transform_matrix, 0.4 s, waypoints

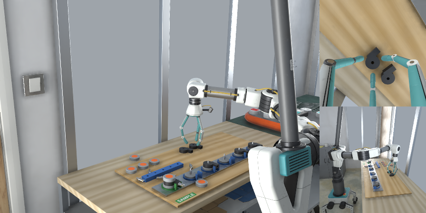R 745 -235 46, -1 0 -100, -42 91 0, 56, tips 0 -35 199, 30 17 199, -30 18 200. Base. Camera -555 967 742, 77 -58 -28, -60 -80 1
matrix: -0.906 -0.423 -0.007 0.745 -0.423 0.906 0.000 -0.235 0.007 0.003 -1.000 0.046; gripper: 0.056; thumb: 0.000 -0.035 0.199; index: 0.030 0.017 0.199; middle: -0.030 0.018 0.200
base: 0.000 0.000 0.000

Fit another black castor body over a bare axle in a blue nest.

matrix: -0.905 -0.426 -0.005 0.745 -0.426 0.905 0.000 -0.235 0.005 0.002 -1.000 0.026; gripper: 0.042; thumb: 0.000 -0.026 0.199; index: 0.024 0.014 0.200; middle: -0.022 0.013 0.200
